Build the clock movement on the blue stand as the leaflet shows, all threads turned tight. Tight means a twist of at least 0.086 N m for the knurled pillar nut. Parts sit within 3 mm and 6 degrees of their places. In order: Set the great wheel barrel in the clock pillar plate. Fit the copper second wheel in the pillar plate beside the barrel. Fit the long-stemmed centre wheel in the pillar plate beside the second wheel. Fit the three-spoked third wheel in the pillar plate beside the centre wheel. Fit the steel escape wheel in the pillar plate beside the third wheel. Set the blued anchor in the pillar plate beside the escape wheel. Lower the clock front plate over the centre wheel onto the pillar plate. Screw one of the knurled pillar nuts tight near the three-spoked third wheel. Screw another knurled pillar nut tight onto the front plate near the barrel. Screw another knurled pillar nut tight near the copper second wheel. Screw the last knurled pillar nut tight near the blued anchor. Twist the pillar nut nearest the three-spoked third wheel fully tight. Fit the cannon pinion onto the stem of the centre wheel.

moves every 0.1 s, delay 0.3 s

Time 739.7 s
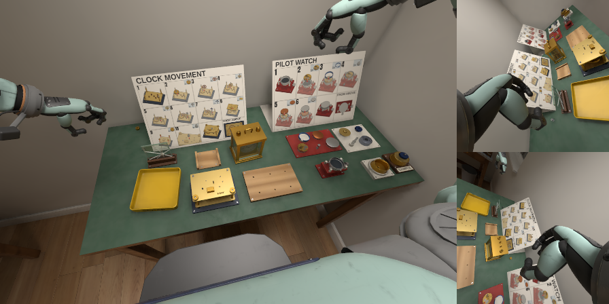C555 R556550352500600500419500558012t514522590i514556592m506536562e616550298 L413590333501600506425505433016t514481591i514440592m505464563e371530250 E488553

L478488509501493500500
L484490506501497500500
L492494502
L498498500
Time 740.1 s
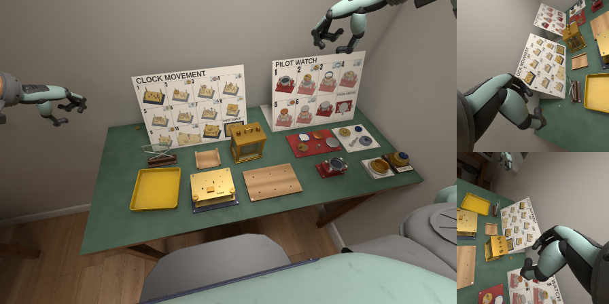C555 R556550352500600500419500558012t514522590i514556592m506536562e616550298 L401585339499600507443505418016t514481591i514440592m505464563e371527248 E488553

hold
hold
hold
R500501499 L500501499
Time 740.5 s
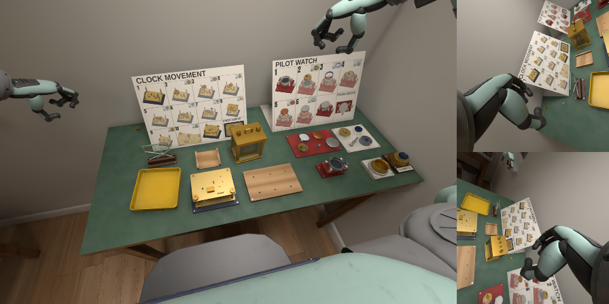C555 R556550352500600500419500558012t514522590i514556592m506536562e616550298 L397583340499600507445505417016t514481591i514440592m505464563e371527248 E488553

R500506499e504499496 L500506499e498512501
R500511499e506500494 L500511499e497522501
R500516499e505506495 L500515499e497527501
R500519499e505510496 L500519499e497528501
R500522500e505512495 L500523499e497529501
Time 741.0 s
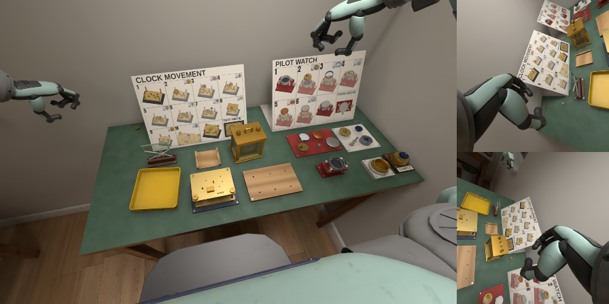C555 R556551352500600500419501558012t514522590i514556592m506536562e616549297 L397584340499600507445505417016t514481591i514440592m505464563e370528248 E488553

R500522499e503514497 L500522499e498527502
R501520499e502516499 L500520499499500500500e498526502
R501520499e502517499 L501519499e498527502
R500521499e502518499 L500521499e497528501
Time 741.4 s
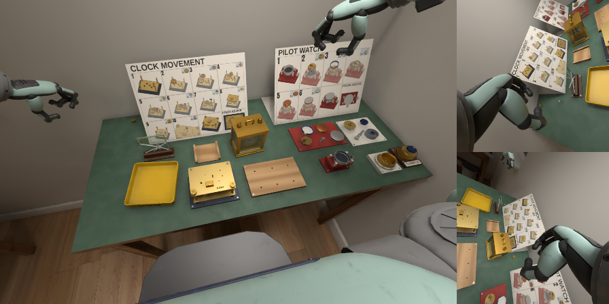C556 R556552350500600500419501558012t514522590i514556592m506536562e619543292 L398585338499600507445505417016t514481591i514440592m505464563e369531246 E488553

R500520499e502517500 L500521499e497527501
R500517499e501515500 L500517499e498522501
R500519498e501516500 L500519499e498523502
R501522498499500500500e502518500 L501522499e498525503
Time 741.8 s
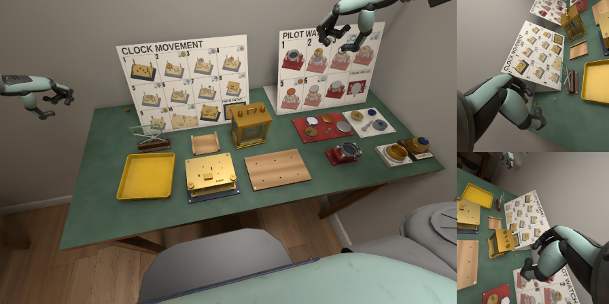C557 R557551347500600500419500558012t514522590i514556592m506536562e621540288 L399584335499600506445504417016t514481591i514440592m505464563e369532243 E488553

R501519499e501517500 L500520499e497524502
R500519500e501516500 L500519499e497524502
R500519499e501516500 L500518499e498523502
R500519498e501516499 L500519499e498523502
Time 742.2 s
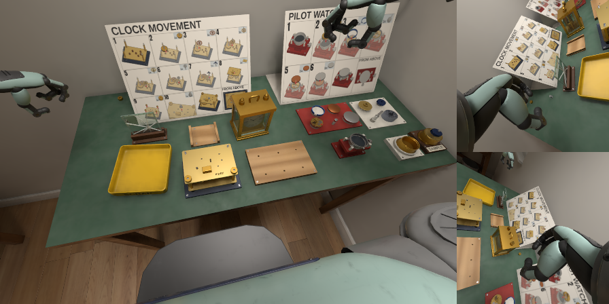C559 R558550342500600499419501558012t514522590i514556592m506536562e623536283 L400583331499600506445504417016t514481591i514440592m505464563e369532239 E488553

R501521498e501516498 L500521499e497525502
R501522499e501516497 L500522499e497526502
R501520499e501514497 L501520499e497524502
R500517499e500511497 L500518499e498522502
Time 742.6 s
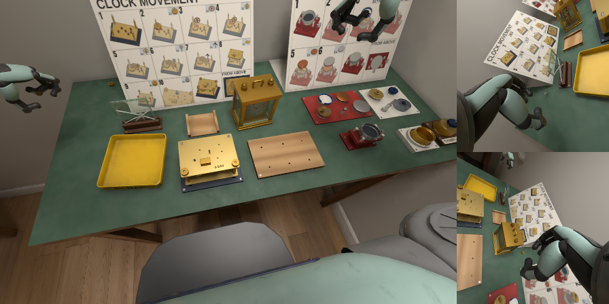C561 R559549338500600499419501558012t514522590i514556592m506536562e625533278 L400582326499600506444504417016t514481591i514440592m505464563e368533235 E488553

R500522500499500500500e499514500 L500519498e498522502
R499529503498500500500e498521506 L501519498e498523502
R499533507497500500500e498527511 L500518499e498522502
R499534508497500499500e498528513 L500517499e498521502
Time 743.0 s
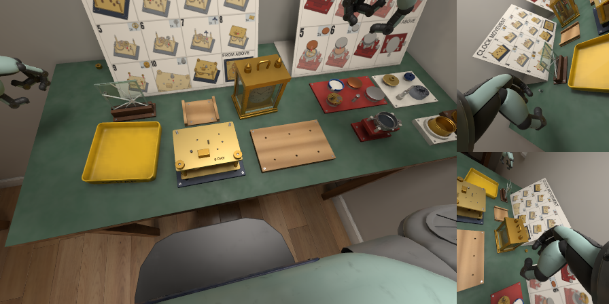C564 R560546331500600499419501558012t514522590i514556592m506536562e627525269 L402580320499600506444504417016t514481591i514440592m505464563e369530229 E488553

R499529507497500499500e498525512 L500514499e499519501
R500521504e497521509 L501510498e499517501
R501514501499500500500e498515506 L501504498501500500500e499513501
R501505499499500500500e499507504 L500499498
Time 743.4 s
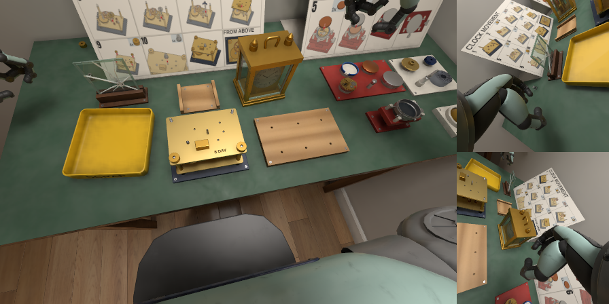C567 R561550328501600494419504559012t514522590i514556592m506536562e627524266 L403577314499600506444504417016t514481591i514440592m505464563e369528223 E488553

hold
hold
R501501498
hold
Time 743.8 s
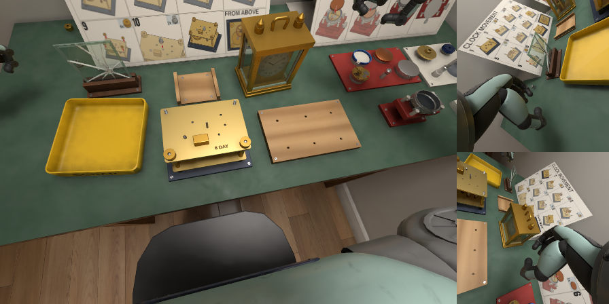C569 R561548326501600492419506559012t514522590i514556592m506536562e627522264 L404571310498600507444505417016t514481591i514440592m505464563e370525218 E488553

L500500501
L500501508
L499502518
L498503529
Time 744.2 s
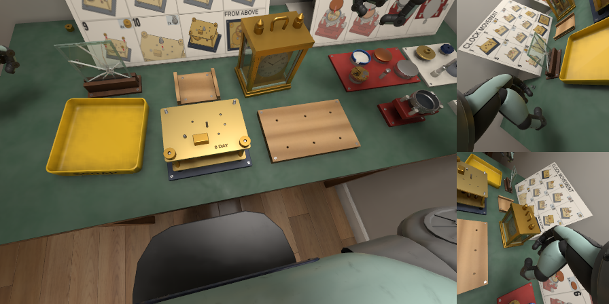C569 R561548326501600492419506559012t514522590i514556592m506536562e627523264 L404572310499600507444505417016t514481591i514440592m505464563e369526219 E488553

L497503538
L497504544
L497504547
L497504548
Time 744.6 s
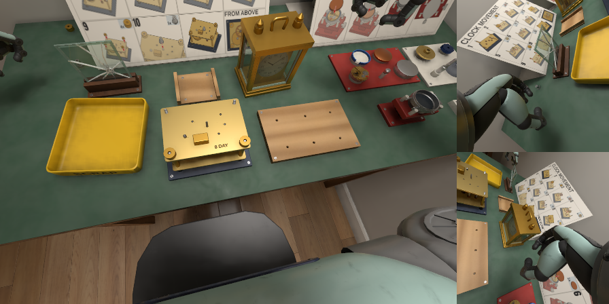C569 R561548326501600492419506559012t514522590i514556592m506536562e627523264 L403573320499600507444505417016t514481591i514440592m505464563e369532227 E488553

L498505548
L499506547
L499507545
L500508538
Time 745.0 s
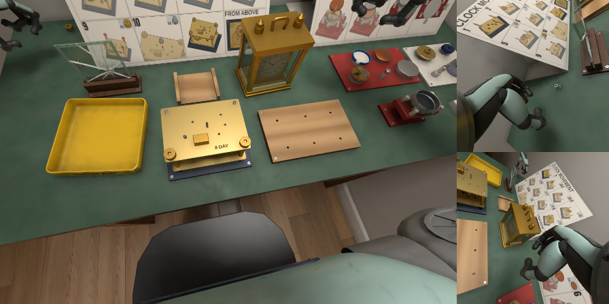C569 R561548326502600492419506559012t514522590i514556592m506536562e627523264 L402575341499600506444505418016t514481591i514440592m505464563e374541246 E488553

L501508531
L501506524
L501505519
L501504513
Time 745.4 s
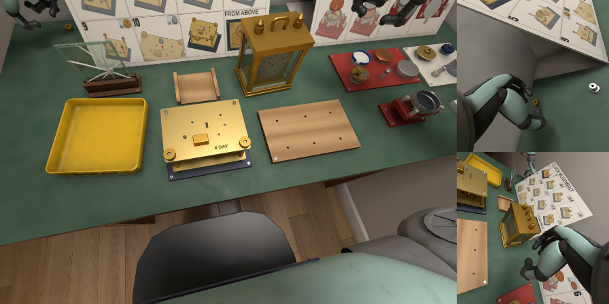C569 R561548326502600492419506559012t514522590i514556592m506536562e627523264 L402579359499600506444505418016t514481591i514440592m505464563e385546265 E488553

L501502507
L500500502
L500499500
hold
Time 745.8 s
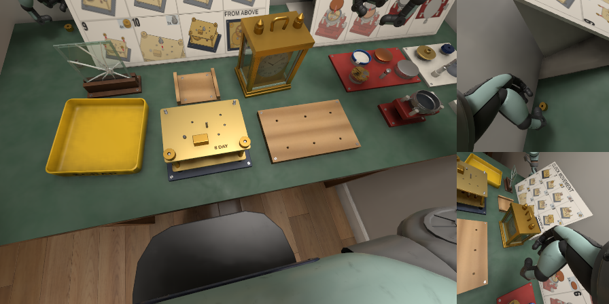C569 R561548326501600492419506559012t514522590i514556592m506536562e627522264 L403581367499600507444505417016t514481591i514440592m505464563e394547274 E488553

hold
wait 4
L499498498
hold
L500499498
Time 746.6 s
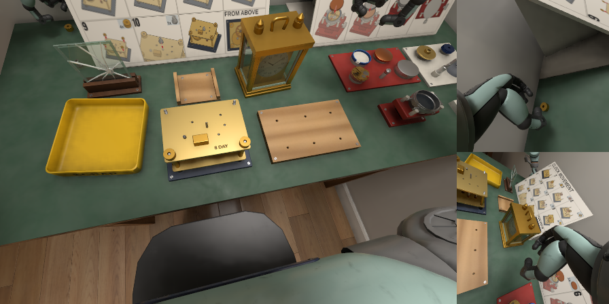C569 R561548326501600492419506559012t514522590i514556592m506536562e627523264 L403582368499600507444505417016t514481591i514440592m505464563e395547275 E488553

hold
hold
L500501499500501500500
L499505500501502500500
L499509502501505501500
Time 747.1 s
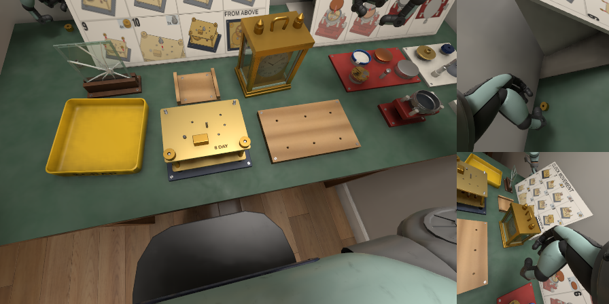C569 R561548326501600492419506559012t514522590i514556592m506536562e627523264 L402582368499600507444505417016t514481591i514440592m505464563e395547275 E488553

L499511503501506501500
L499512502501505501500
L500512500
L500509498
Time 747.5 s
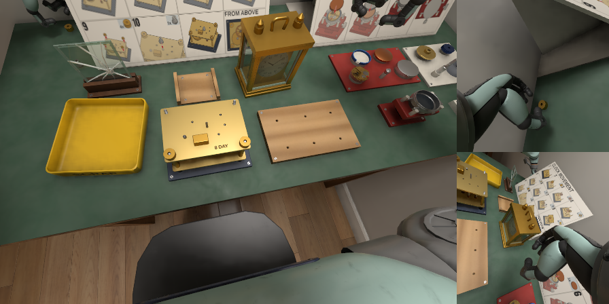C569 R561548326501600492419506559012t514522590i514556592m506536562e627523264 L402585369498600508440505421016t514481591i514440592m505464563e397548276 E488553

R501499497 L500506497
L500504498
L500503498
hold
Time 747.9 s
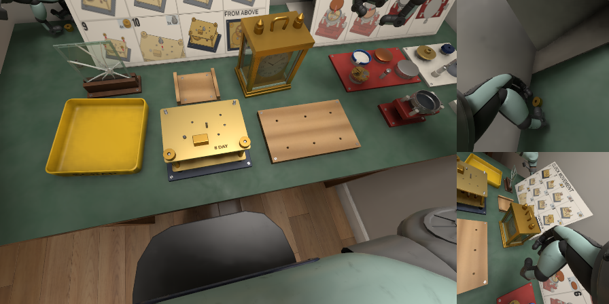C569 R561548326501600492419506559012t514522590i514556592m506536562e627523264 L402590370498600509437505422016t514481591i514440592m505464563e400550278 E488553

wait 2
Lt501495500i501505500
hold
Li501505500
Li500505500
